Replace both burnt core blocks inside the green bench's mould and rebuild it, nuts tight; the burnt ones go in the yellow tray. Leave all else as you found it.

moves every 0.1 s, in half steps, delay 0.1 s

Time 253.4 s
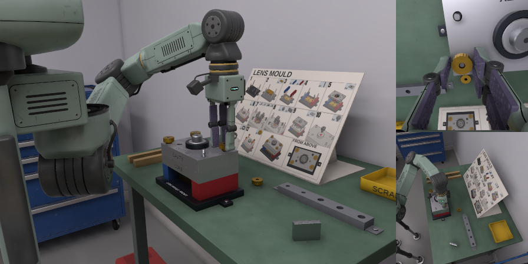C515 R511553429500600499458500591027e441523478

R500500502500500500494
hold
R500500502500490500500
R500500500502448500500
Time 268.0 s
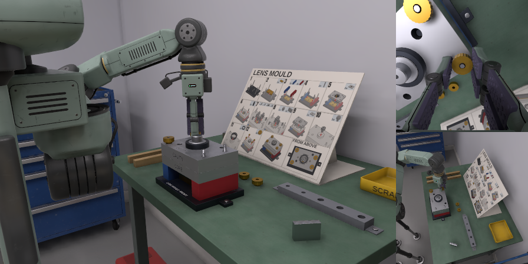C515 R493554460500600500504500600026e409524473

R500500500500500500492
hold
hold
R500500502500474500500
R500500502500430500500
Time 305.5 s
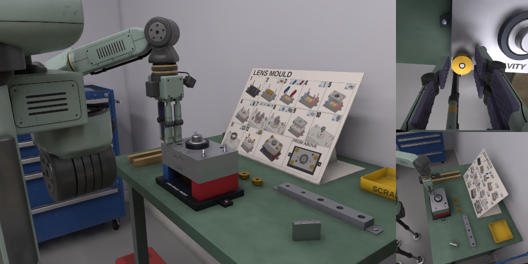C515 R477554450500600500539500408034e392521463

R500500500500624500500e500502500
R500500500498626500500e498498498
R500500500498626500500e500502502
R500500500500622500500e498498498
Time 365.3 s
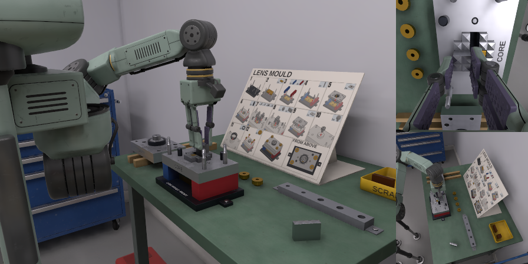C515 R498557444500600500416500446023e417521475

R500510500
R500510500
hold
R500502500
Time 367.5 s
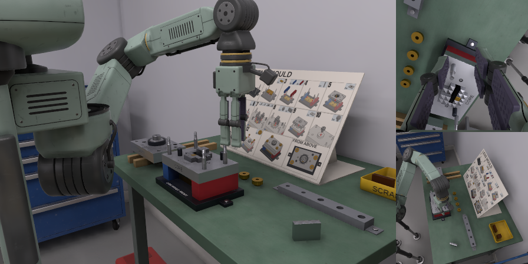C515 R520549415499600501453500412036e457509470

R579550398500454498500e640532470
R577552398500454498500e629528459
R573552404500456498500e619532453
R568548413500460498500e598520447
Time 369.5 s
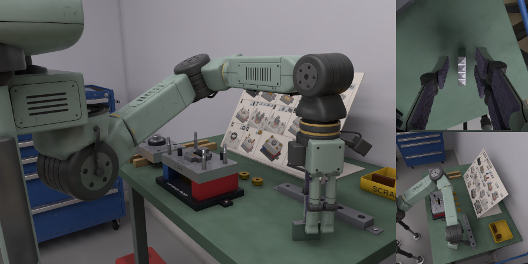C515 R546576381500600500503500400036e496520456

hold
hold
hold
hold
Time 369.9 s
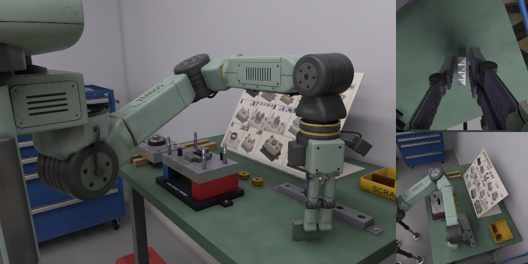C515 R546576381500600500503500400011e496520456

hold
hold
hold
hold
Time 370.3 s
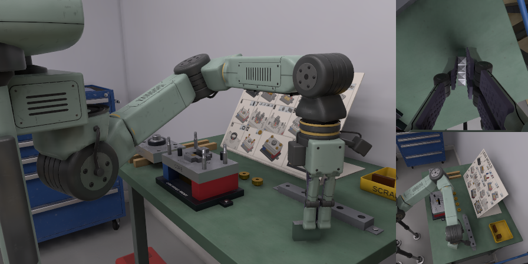C515 R546576381500600500503500400011e496520456

hold
hold
hold
R500480500
R496458504500502500500
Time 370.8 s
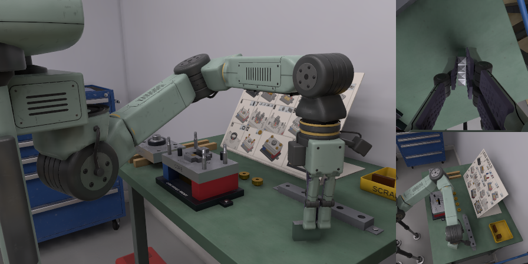C515 R546575381500600500503500400011e496519455

R482442521500510500500
R463438543500522500500
R447436564500532500500
R435438575500540502500e432510553
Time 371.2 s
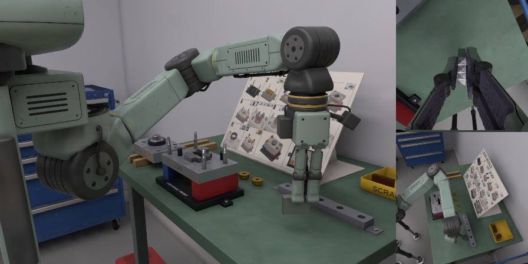C515 R539562389501600500489500401011e487516461

R429440577500542502500e432520551
R428438579500542502500
R430438581500542502500e415500538
R428440583502544504500e394478530
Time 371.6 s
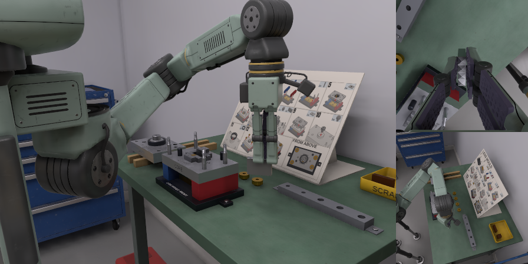C515 R525549405501600499460500408011e470519471

R424450586502544502500e381474523
R422464586500544502500e377490521
R420480590500544502500e367494514
R420494590500544502500e356492500
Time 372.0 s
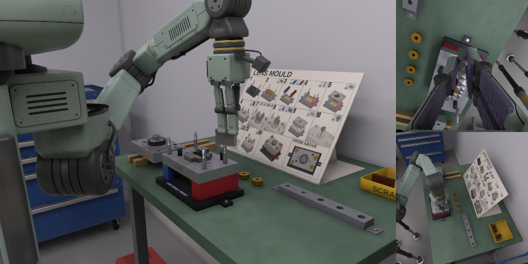C515 R509541423501600500434500425011e445517476

R430512579500542502500e369498493
R444530560500538502500e399512493
R470538534500526502500e446520500
R491536513e480518503
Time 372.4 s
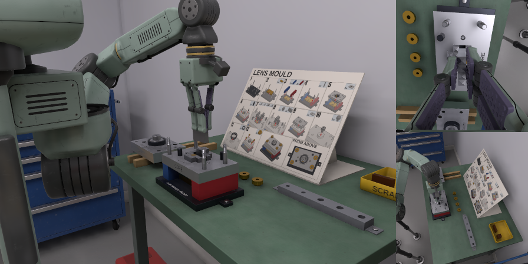C515 R497546436500600499417500445011e423519475

R500522502502504500500
hold
R500498500500500500500
hold
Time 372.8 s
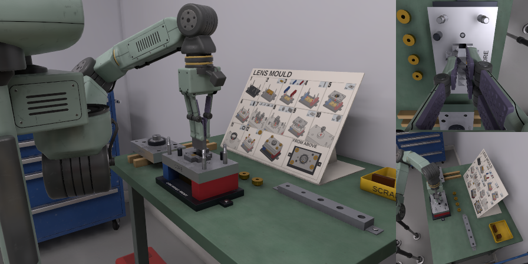C515 R497549436500600500416500446011e423520476

R500500500
R500504500
R498508500
R498510500
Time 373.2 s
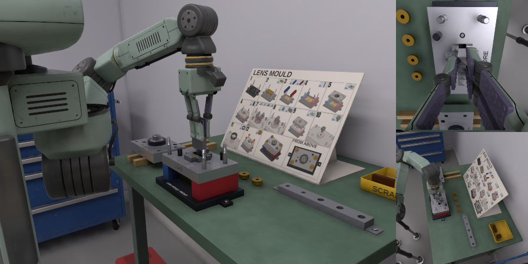C515 R497550436500600500416500446011e423521476

R500510500
R502510500e494494496
R500510498e487488493
R500510498e485484491
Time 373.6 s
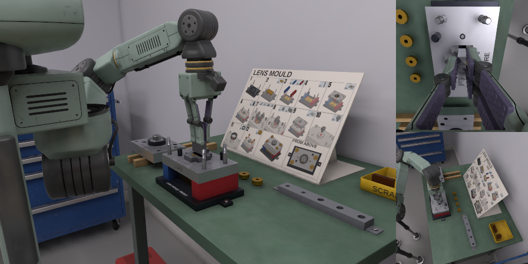C515 R497552436500600500416500446011e421520475

R500510500e485486491
R500510502e490492495
R498510500
R500510500
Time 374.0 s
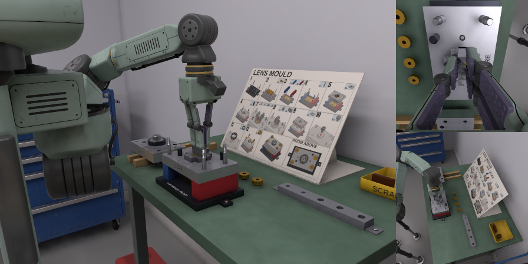C515 R497555436500600500416500446011e419518474

R500510500
R500510500
R500510500
R500508500
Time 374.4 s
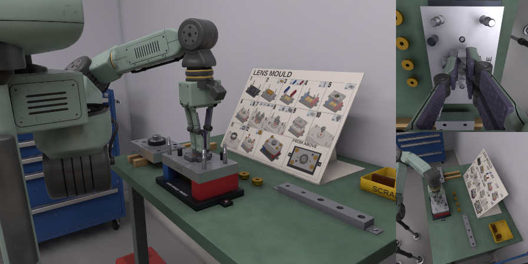C515 R497557436500600500416500446011e419519475

R500508500
R500510500
R500510500
hold
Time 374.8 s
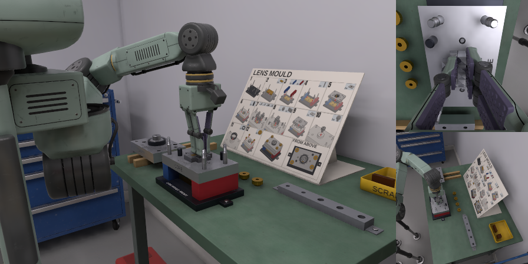C515 R497559436500600500416500446011e419520475

hold
hold
R500500500500500500510
R500500500500500500509
hold
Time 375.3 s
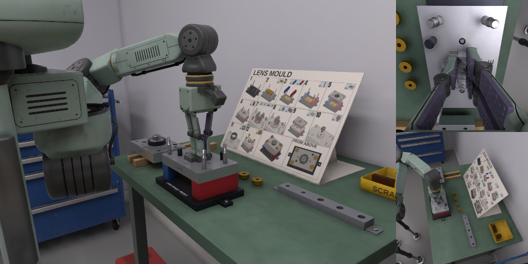C515 R497559436500600500416500446015e419520475

hold
hold
hold
R500478500
R498456504500500500540
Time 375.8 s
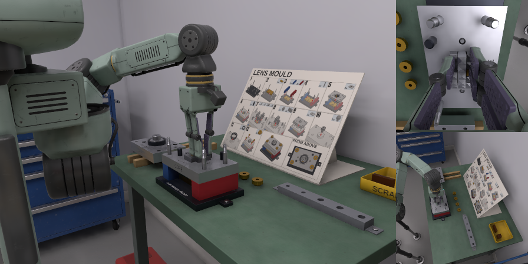C515 R497559436500600500416500446020e419520475

R486440525500500500540
R470442552500500500540e463496487
R454462582500500500540e430496475
R441484605500500500540e409496463
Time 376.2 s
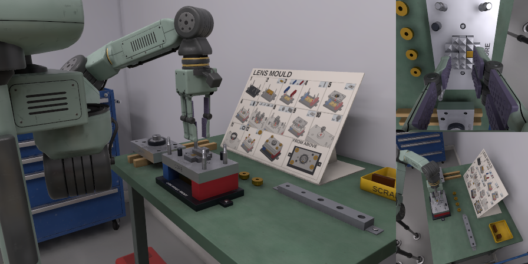C515 R493547443500600500416500446038e411518472

R436500613500500502540e408492455
R436508613500500502540e421496456
R438518613502500500540e433504463
R440530611502500500540e446508468
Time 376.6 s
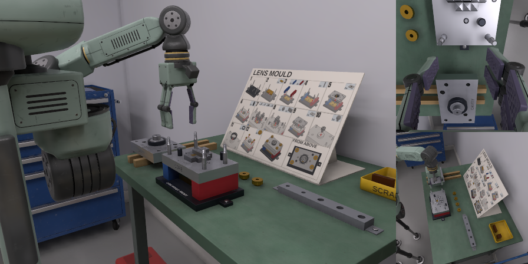C515 R480548467500600499416500446073e394519463

R440542609502500502540e456520479
R441550605502500502534e464508477
R445552600e471510482
R449552594e479522493
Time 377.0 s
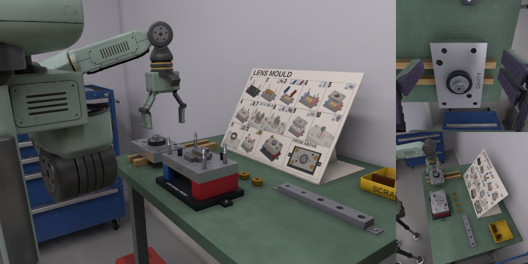C515 R468556489500600499416499446108e386521459

R465546565e484530501
R482538533e490524503
R495522510e496510500
R500510502
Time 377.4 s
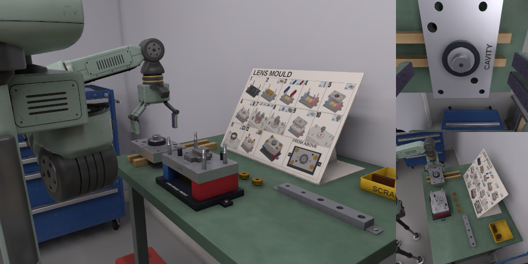C515 R462565500500600499416500446120e384526459

hold
hold
R502520500
R502540502
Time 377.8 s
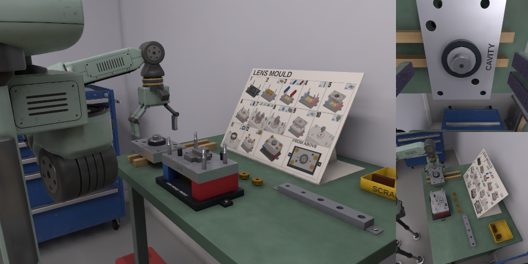C515 R462565500500600500416500446120e384526459

R500552502
R500550500
R500544498
R500536500
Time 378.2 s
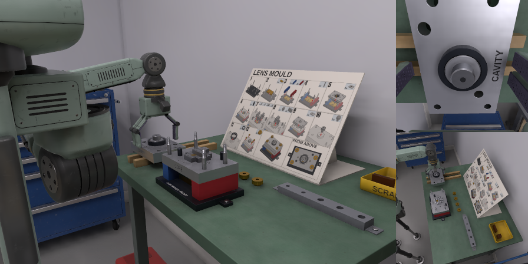C515 R462576500499600500416499446120e383532460

R500520500
hold
hold
R500500500500500500460
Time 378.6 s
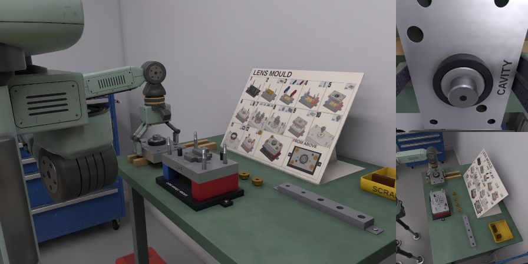C515 R462579500500600500416500446120e383533460

R500500502500500500460
R500500500500500500460
R500500500500500500460
R500500500500500498460
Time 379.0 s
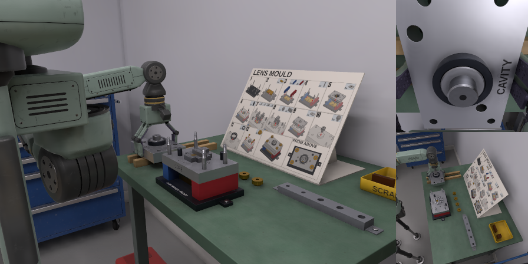C515 R462579500499600500416500446110e383533460

R500500500500500498490
R500500500500500500490
R502500500500500500490
hold
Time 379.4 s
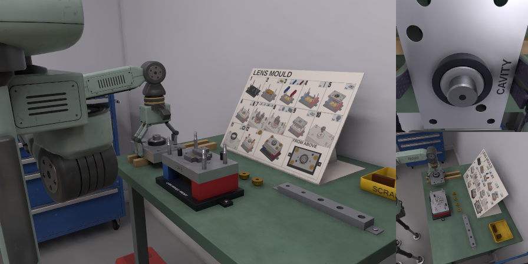C515 R462579500500600500416499446110e383533460

hold
R500500500
hold
hold
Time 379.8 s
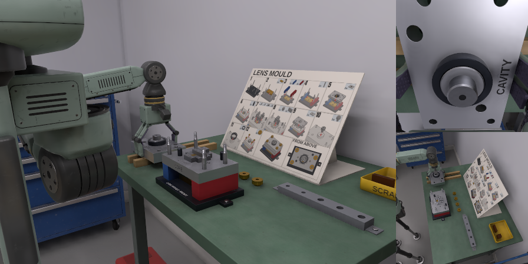C515 R462579500499600500416499446110e383533460

R500482500
R502466500
R506446494
R509434481
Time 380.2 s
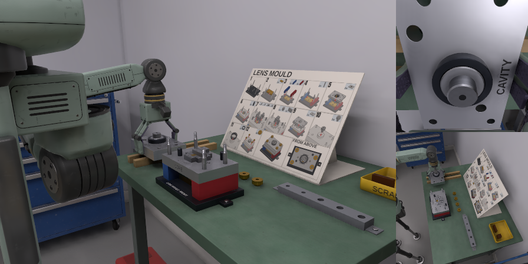C515 R462575500499600499416499446110e383531460

R519418462
R528414448
R536414437
R535420433
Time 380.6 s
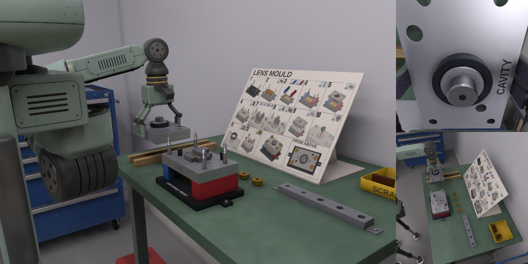C515 R468560490499600500416499446110e386522459

R539426427
R542436421e525472506
R548456414e531488518
R551474408e536498525
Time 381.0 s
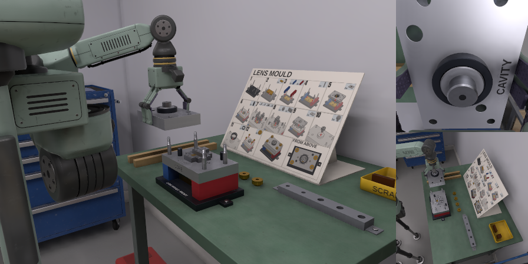C515 R476548474500600500416500446110e392516460

R551488406e540494525
R551490404e548494529
R549492408e556496530
R549492408e562494530
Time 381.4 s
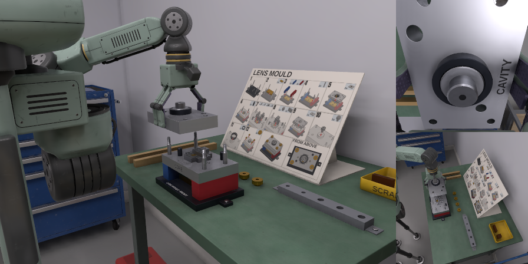C515 R487548454499600500416500446110e402515466

R546494416
R541498427e555486518
R523508456e540510521
R509514485e520526521
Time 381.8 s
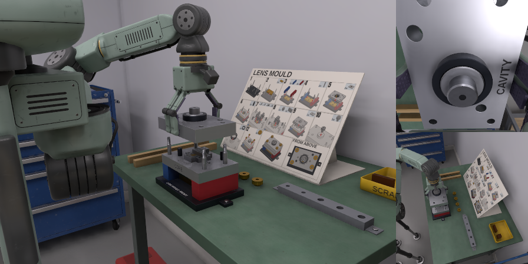C515 R495549440499600500416500446110e413513470

R500508500
hold
hold
hold
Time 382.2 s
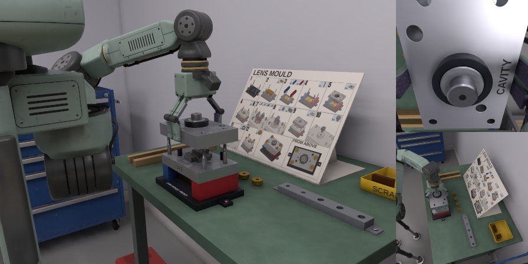C515 R495552440500600499416499446110e414516471

R500496500
R500500500
R500504500
R500502500
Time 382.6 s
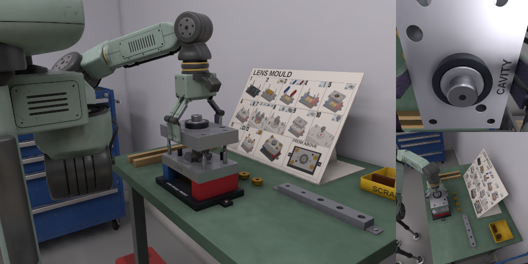C515 R495553440500600499416499446110e414516472

R500502500
R498502500
R498502498
R500502498
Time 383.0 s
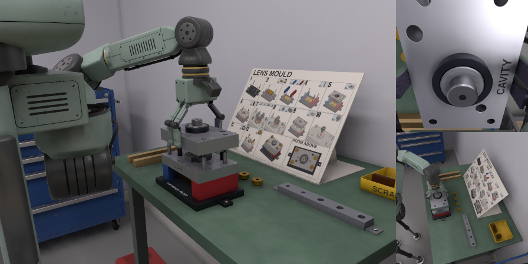C515 R495556440500600499416499446110e414518472

R500502500
R500502500
R498502500
R498502498
